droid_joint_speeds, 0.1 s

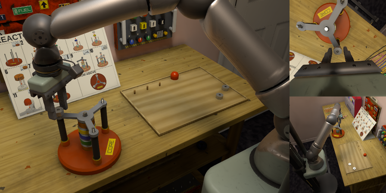R joints -24 46 50 74 -35 75 -143, 418 479 1012, 0 0 -100, -59 81 0, 37. Torso joints 501. Base. Camera -211 582 1479, 70 -42 -58, -51 -86 1

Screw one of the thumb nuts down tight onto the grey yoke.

[-0.11, -0.10, -0.24, 0.01, 0.19, -0.08, 0.99, 1.00, 0.000, 0.000, 0.000, 0.00]
